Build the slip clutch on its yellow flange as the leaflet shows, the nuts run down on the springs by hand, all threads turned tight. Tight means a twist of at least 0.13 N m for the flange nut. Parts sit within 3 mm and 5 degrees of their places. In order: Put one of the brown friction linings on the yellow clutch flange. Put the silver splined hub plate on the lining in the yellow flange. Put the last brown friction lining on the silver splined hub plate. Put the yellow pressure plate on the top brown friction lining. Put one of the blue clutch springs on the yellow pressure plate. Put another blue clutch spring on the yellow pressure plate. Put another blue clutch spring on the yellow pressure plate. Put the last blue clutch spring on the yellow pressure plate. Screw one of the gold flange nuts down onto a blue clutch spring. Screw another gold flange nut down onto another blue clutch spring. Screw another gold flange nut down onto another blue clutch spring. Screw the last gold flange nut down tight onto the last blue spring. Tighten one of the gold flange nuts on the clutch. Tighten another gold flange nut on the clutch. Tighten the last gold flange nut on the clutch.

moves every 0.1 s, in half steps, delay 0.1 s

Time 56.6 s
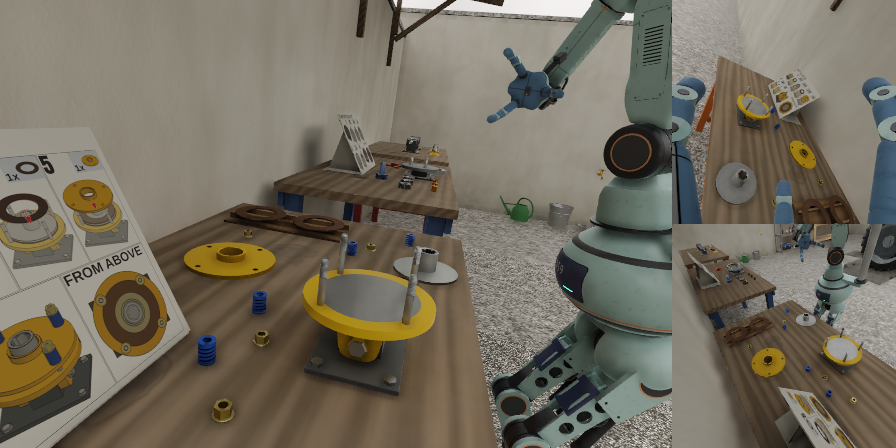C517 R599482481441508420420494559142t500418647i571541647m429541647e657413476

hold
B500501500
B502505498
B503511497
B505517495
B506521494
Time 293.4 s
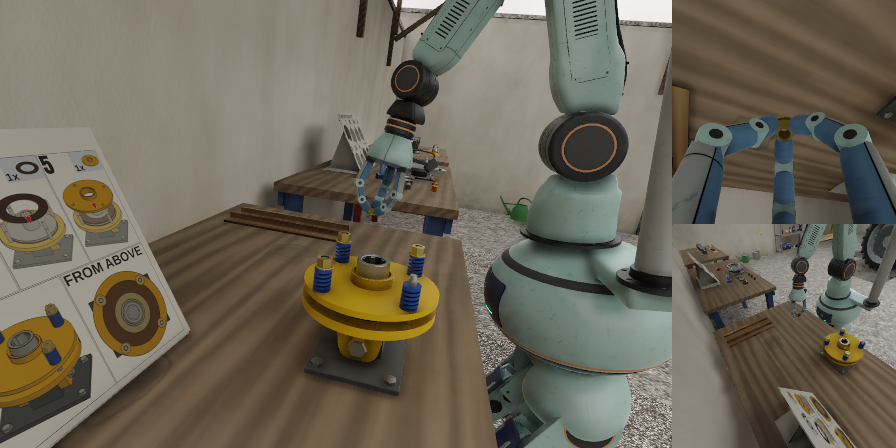C517 R523546444479597493479488403012t500486646i512507645m488507646e587415437

R475468411512438508500
R475474411513438506500
R475480411513436504500
R478484413513438502500i489493494
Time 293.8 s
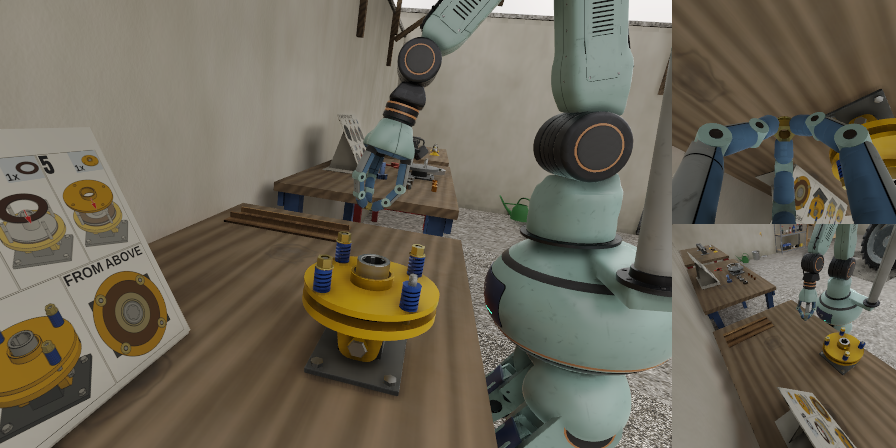C517 R518540424478597492527499404012t500486646i512507645m488507646e590414434

R480486412514438501500
R484488412514436499500
R490490412514436497500
R496492411513436495500
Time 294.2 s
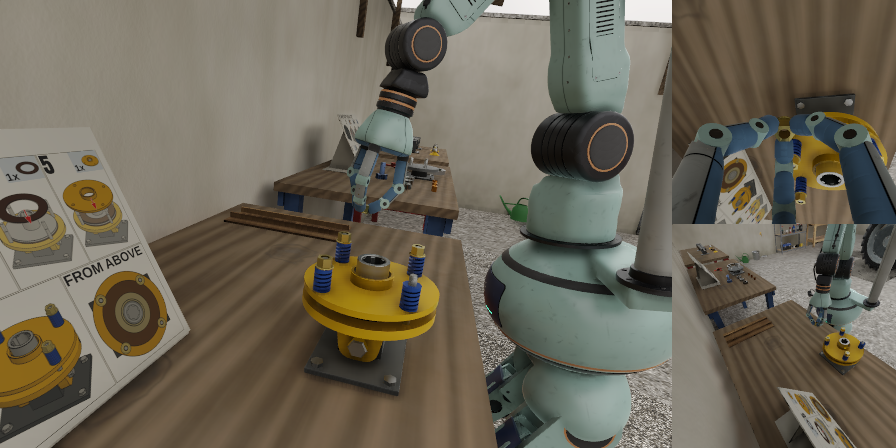C517 R515537405482598494569508428012t500486646i512507646m488507646e585415430

R500492411511438494500
R506490409511438492500
R510490411511438492500
R516488410511436492500
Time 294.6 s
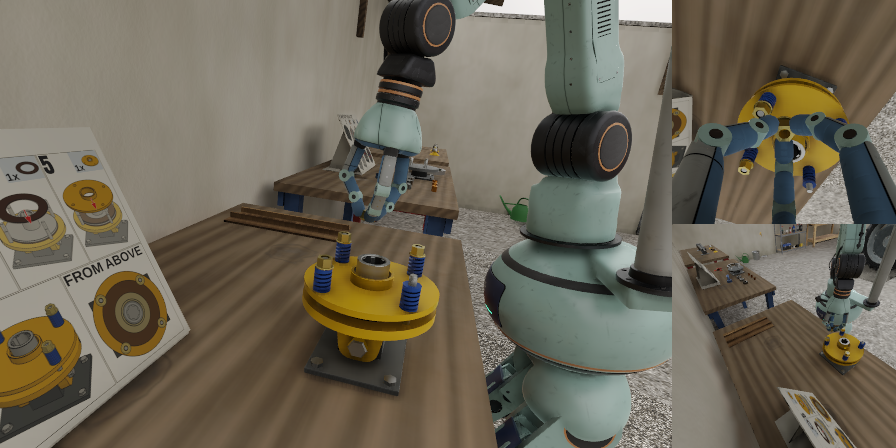C517 R516535385489599497595509469012t500486646i513507646m488507646e579417424

R524488408509436492500
R530488411508436490500
R533486415508438490500
R531490425507440493500
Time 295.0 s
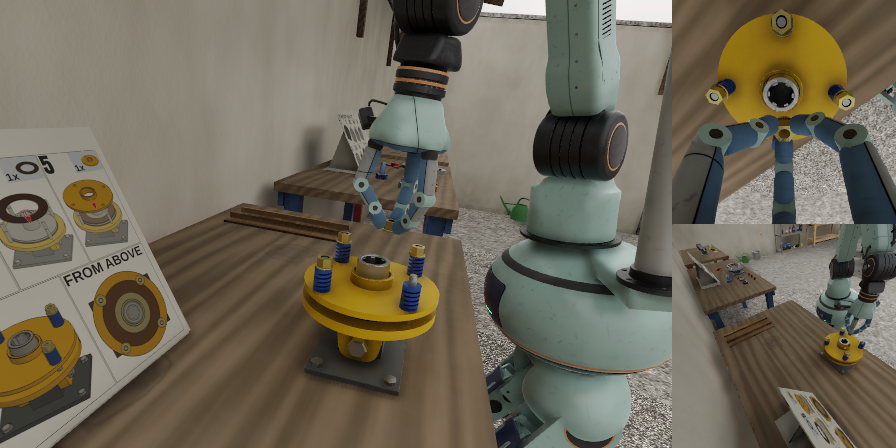C517 R523532365496600502598504519012t500486646i513507646m488507646e576419415

R528496442503446493500
R518502466501458496500
R509506484502472498500
R503504495500486498500
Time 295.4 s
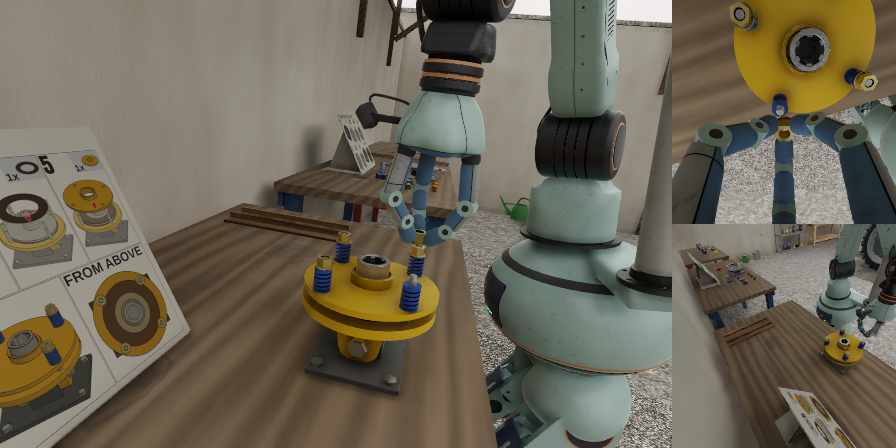C517 R528532356498600504587500549012t500486646i513507646m488507646e575421410

R500502498
hold
R500500500
R500502500
R500516500
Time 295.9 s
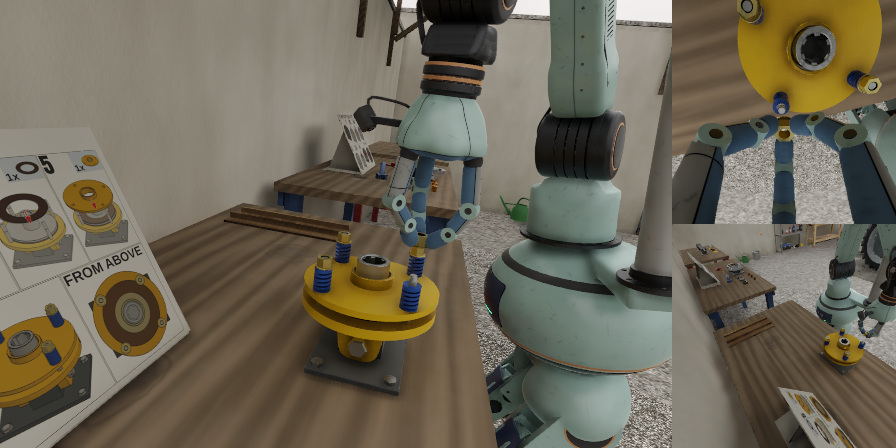C517 R528533356498600503586500551012t500486646i513507646m488507646e575421410

R500532498
R499534496
R500528498
R500522500
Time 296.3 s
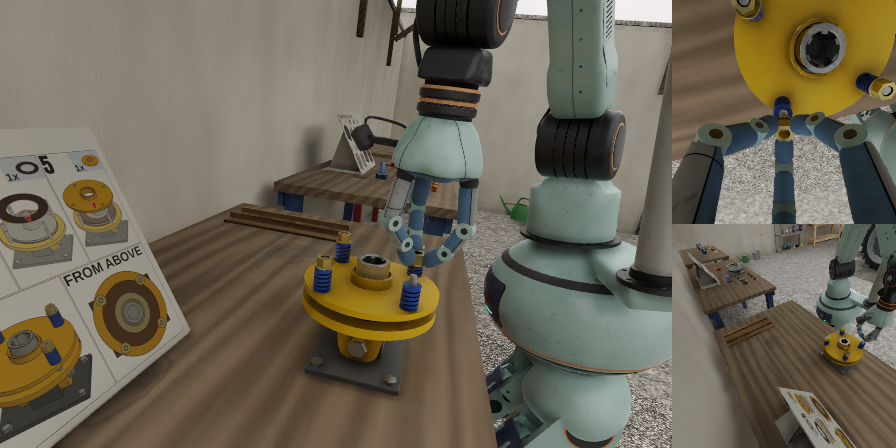C517 R527540355499600503586499551012t500486646i513507646m488507646e572423407

R500516500
R500516500
R500514500
R498508500
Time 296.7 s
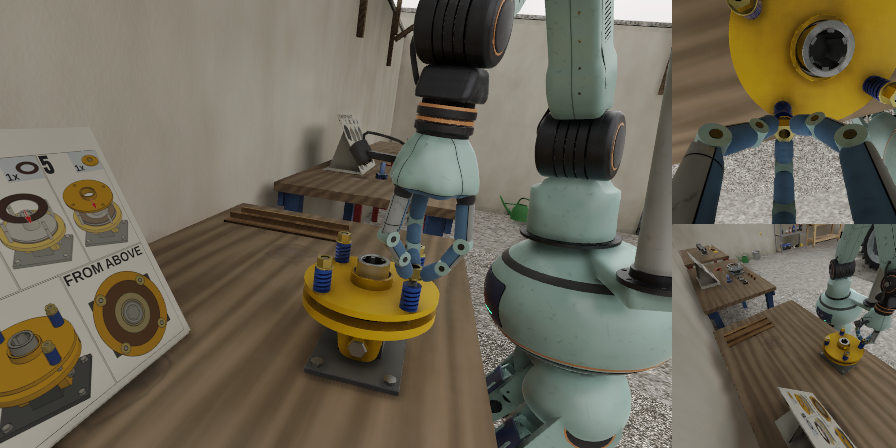C517 R528543356499600503586499551012t500486646i513507646m488507646e571424405

hold
hold
R500502500498548502500
R500502500499598504500
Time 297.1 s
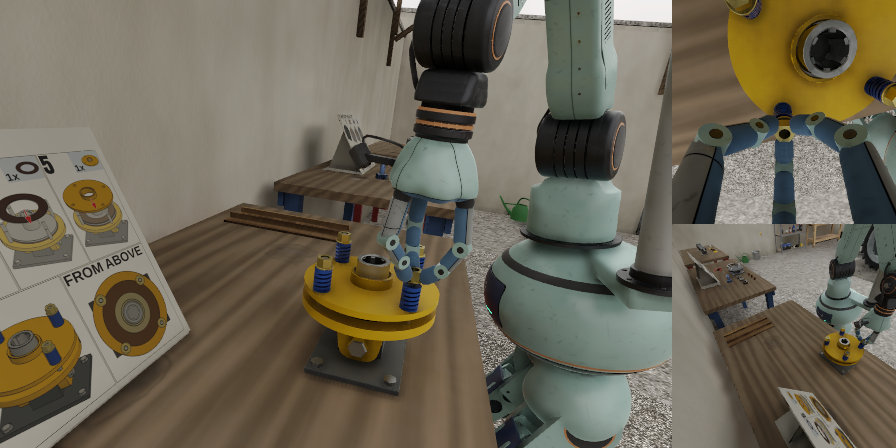C517 R528543356498600503593500537012t500486646i513507646m489507646e571424406

R498500500499614504500m511491493
R500502500499616504500
R500502500498616502500
R500500500498614502500
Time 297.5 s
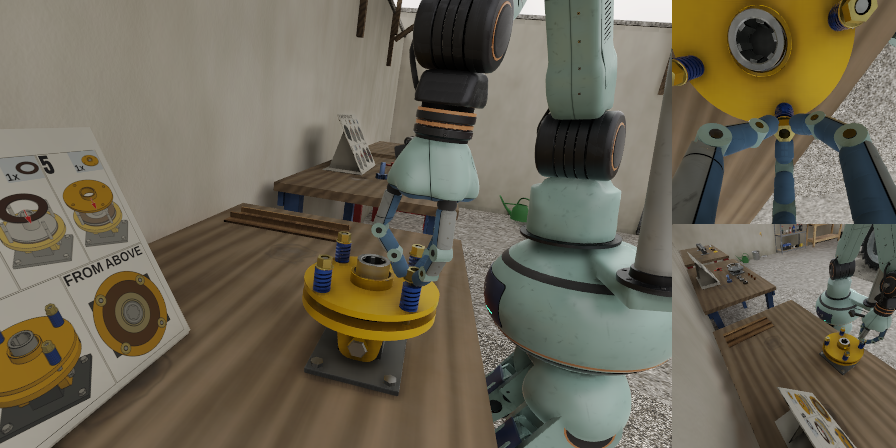C517 R527543356499600503589502454012t500486646i513506646m488507645e571424406

R500502500499616504500
R500502500499614504500
R500500500498616502500
R500502500498614502500
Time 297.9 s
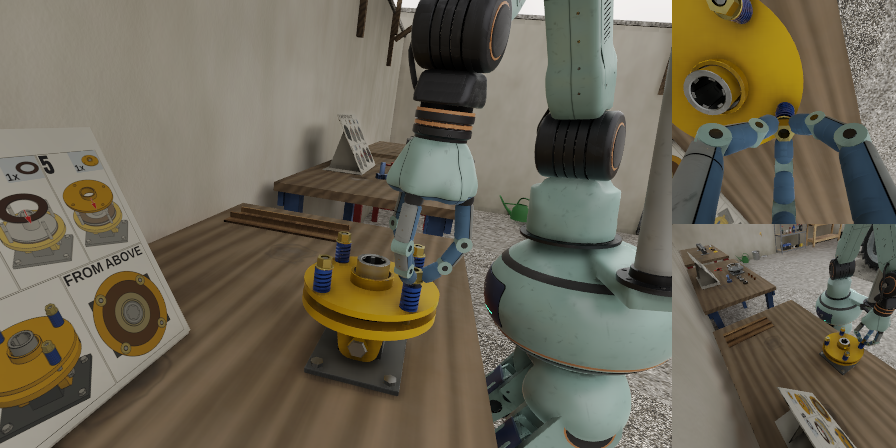C517 R527543356499600502521502402012t500486646i513506645m488507645e571424406

R500502500499616504500
R500500500499616504500
R500502500498616502500
R500502500498614502500i489495495
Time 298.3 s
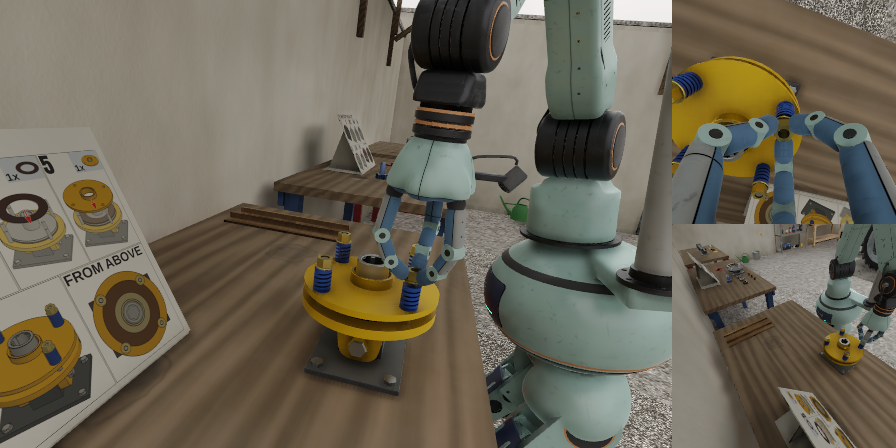C517 R527543356499600502438501421012t500486646i513506645m488507646e571424406

R500500500498616502500
R500502500498618502500
R500502500498618502500
R500502498498614502500
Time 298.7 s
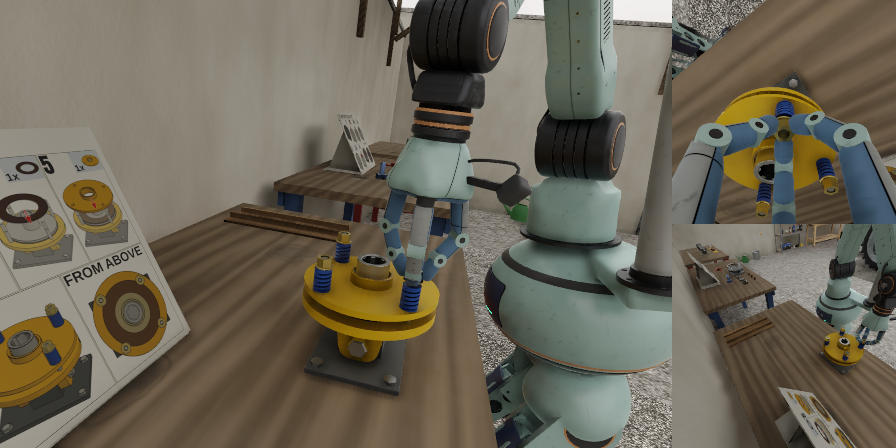C517 R527543356499600501400499498012t500486646i513506646m488507646e571424406

R500502498498614500500
R500502500498616500500
R500502500500616502500
R500502498500614502500
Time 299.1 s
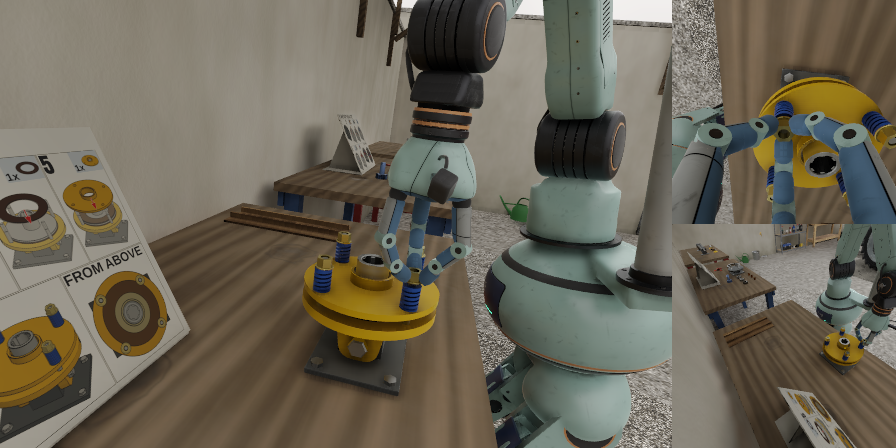C517 R528544356500600501443499582012t500486646i512507646m488507646e571424406

R500502498500616500500
R500502500500614500500
R498502500500616502500
R500502500500608502500
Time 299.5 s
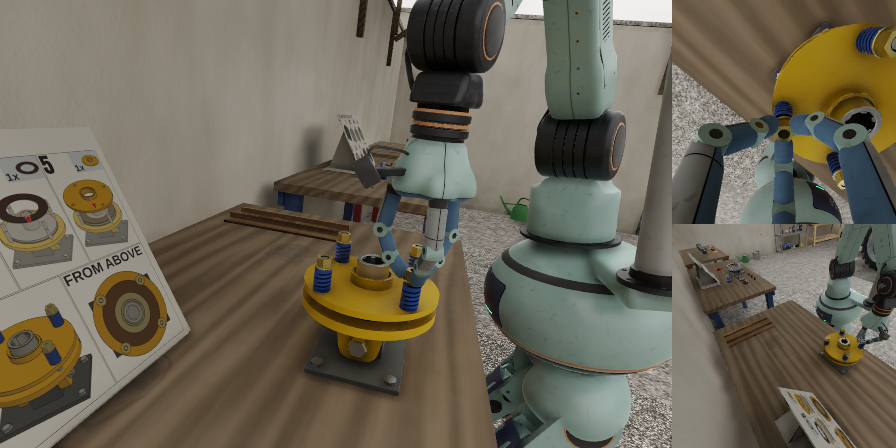C517 R527544356500600500515500599012t500486646i512507646m488507646e571424406

R500502500500566500500
R498502500500522500500
hold
hold
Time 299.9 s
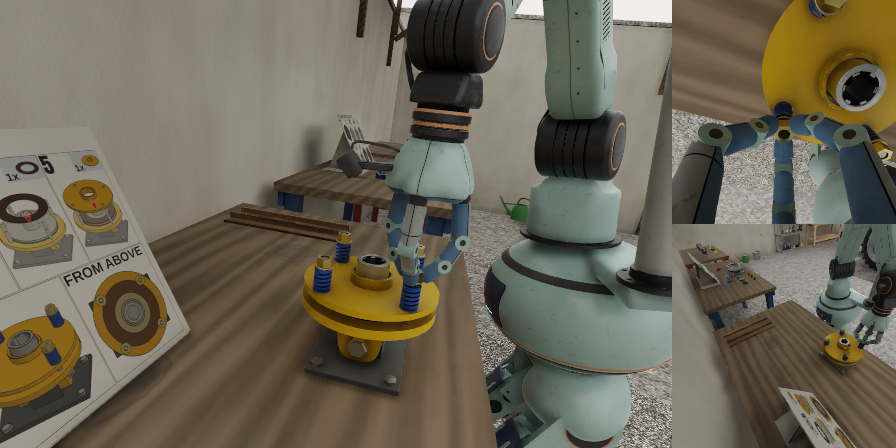C517 R527544356500600500544500590013t500486646i513507646m487507646e571424406

Rt500508496i492496496m509493495
Rt500503499i497499499m503498499
Rt500499500i501501500m499501500
Rt500497500i503501500m497502500
R500502500t500496500i503502500
hold
Rm498501500
Rt500498500i502501500
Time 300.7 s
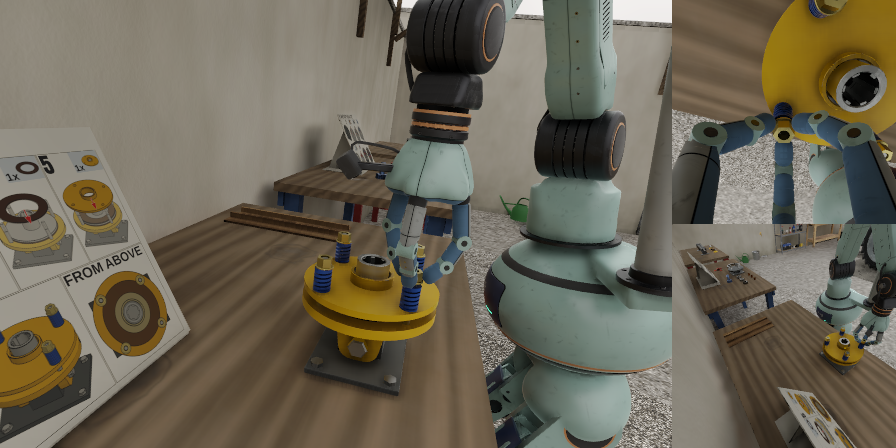C517 R527544356500600500544500590020t500482646i516509646m484509646e570424406

R500500500500492500500m498501500
R500500500500452500500
R500500500500408498500i501501501
R500500500500388498500
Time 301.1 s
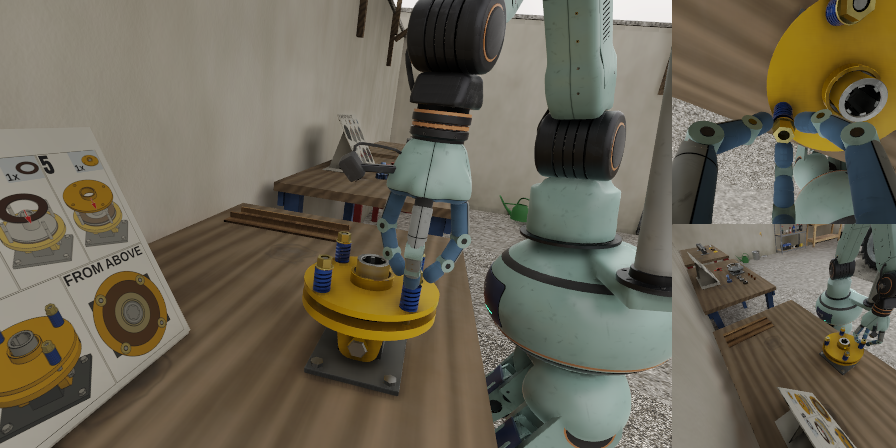C517 R527544356500600500509500600024t500480646i517510646m483510646e570424406

R500500500500386500500
R500500500498384500500
R500500500500386498500
R500500500500388498500
